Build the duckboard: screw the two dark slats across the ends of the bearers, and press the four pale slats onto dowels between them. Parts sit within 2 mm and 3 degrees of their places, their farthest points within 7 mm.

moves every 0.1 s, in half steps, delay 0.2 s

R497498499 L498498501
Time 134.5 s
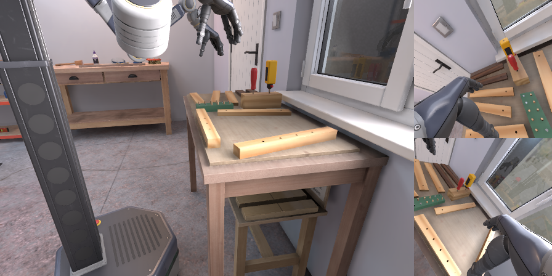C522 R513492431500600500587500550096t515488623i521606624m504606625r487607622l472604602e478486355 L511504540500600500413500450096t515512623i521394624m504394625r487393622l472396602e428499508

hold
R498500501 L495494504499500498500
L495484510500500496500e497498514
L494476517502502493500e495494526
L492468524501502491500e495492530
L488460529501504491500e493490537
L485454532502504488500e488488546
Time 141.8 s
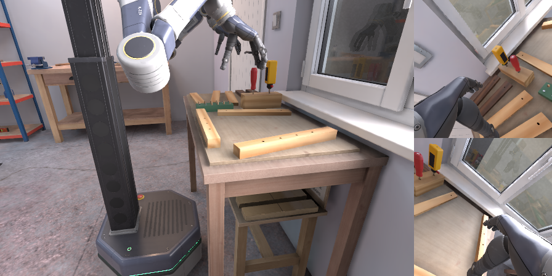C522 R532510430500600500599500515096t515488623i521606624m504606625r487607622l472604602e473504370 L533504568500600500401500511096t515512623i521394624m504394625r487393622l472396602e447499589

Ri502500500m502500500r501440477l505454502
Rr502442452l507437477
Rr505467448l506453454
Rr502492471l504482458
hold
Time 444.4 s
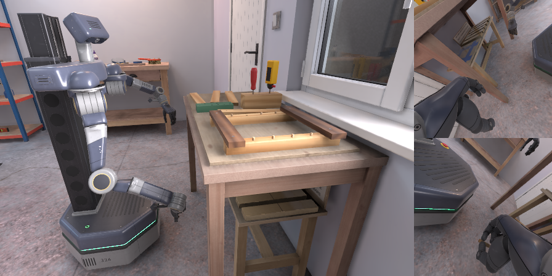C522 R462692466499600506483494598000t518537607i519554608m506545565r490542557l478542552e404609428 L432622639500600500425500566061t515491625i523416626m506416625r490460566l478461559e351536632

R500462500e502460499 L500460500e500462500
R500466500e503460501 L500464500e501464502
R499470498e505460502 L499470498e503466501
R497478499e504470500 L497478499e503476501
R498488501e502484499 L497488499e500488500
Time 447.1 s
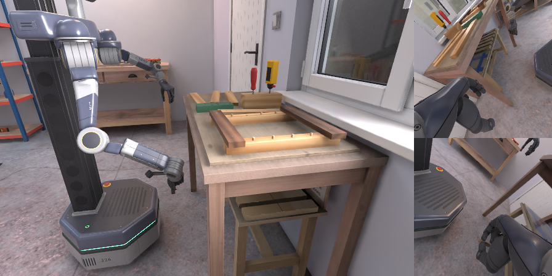C522 R462650466499600506483494598000t518537606i519554608m506545565r490542557l478542552e404568428 L432580638500600500425500566061t515491625i523416626m506416625r490460566l478461559e351494632

R498456501e500460500 L499454498e500458500
R499458498e500460500 L499456498e500460500
R499460498e502460499 L497460499e503462501
R500460500e502460499 L497460499e502460499
R500460500e502460499 L499460498e503462501
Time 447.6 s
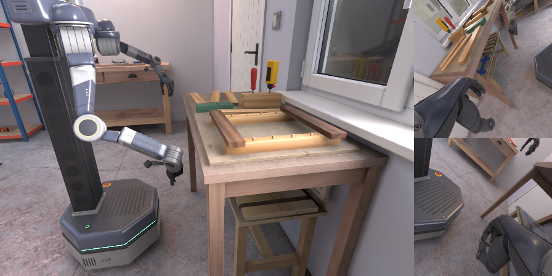C522 R462639466499600506483494598000t518537606i519554608m506545565r490542557l478542552e404557428 L432569639500600500425500566061t515491625i523416626m506416625r490460566l478461559e351483632

R499458498e500460500 L499458498e500462500
R499462498e502460499 L499460498e503462501
R497462499e502460499 L499460498e503460501
R497460499e500460500 L499458498e502460499
R500460500e501460502 L497458499e500462500
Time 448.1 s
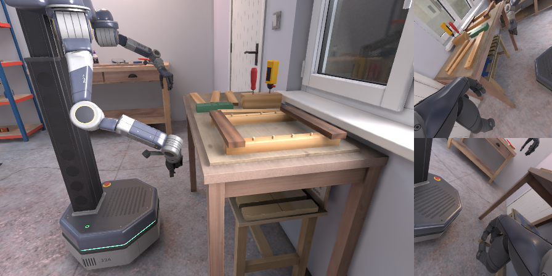C522 R462629466499600506483494598000t518537606i519554608m506545565r490542557l478542552e404545428 L432559638500600500425500566061t515491625i523416626m506416625r490460566l478461559e352472632

R500460500e503460501 L497458499e500462500
R497460499e500460500 L499458498e503460501
R499458498e500460500 L499458498e503460501
R499460498e502460499 L497460499e503462501
R499460498e502460499 L497460499e500462500
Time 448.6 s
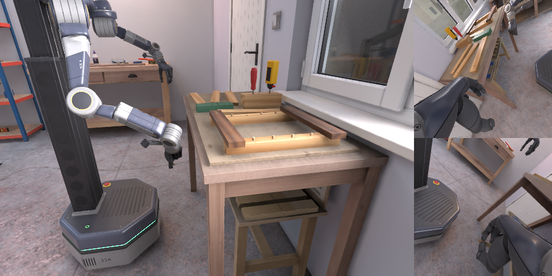C522 R462618466499600506483494598000t518537606i519554608m506545565r490542557l478542552e404534429 L432548639500600500425500566061t515491625i523416626m506416625r490460566l478461559e352461632

R499462498e502460499 L499462498e503462501
R497468499e504460500 L499468498e503466501
R497478499e507466502 L499476498e503474501
R500486500e504480500 L499486498e503484501
L497494499
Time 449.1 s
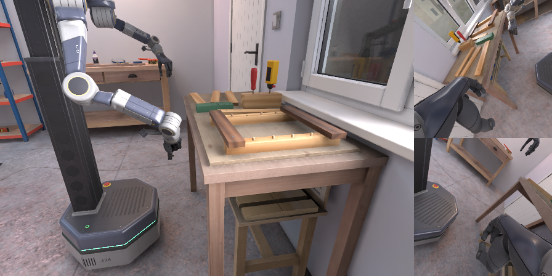C522 R462607466499600506483494598000t518537606i519554608m506545565r490542557l478542552e405523429 L432537639500600500425500566061t515491625i523416626m506416625r490460566l478461559e352451632

R499498498
hold
hold
L499496498
R497496499497498499500 L503496497
R498484501490490497500 L518496491
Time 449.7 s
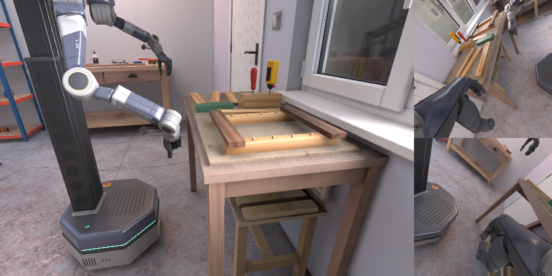C522 R462607466499600506483494598000t518537606i519554608m506545565r490542557l478542552e405523429 L432537639500600500425500566061t515491625i523416626m506416625r490460566l478461559e352450632

R500470504484480498500 L536494483500502500500
R502464506480476497500 L561492474500504500500e551498514
R502462506477474496500 L580490468500504500500e560506515
R501462508475474497500 L589488465500506500500e568520514
R504462511475474497500 L591490464502506499500e575514511
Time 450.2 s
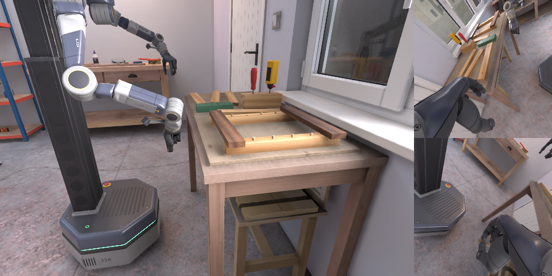C522 R463599467502600490465510593000t518537606i519554608m506545565r490542557l478542552e407521426 L445536633500600500426500568061t515491625i523416626m506416625r490460566l478461559e362451635

R505464513477474496500 L589490463502504499500e578504506
R506464515477474496500 L589488463499504498500e582504502
R505466517478474498500 L591488464499506498500e587502496
R507468519478474498500 L591488464502506499500
R510470520475474497500 L589490465502504499500
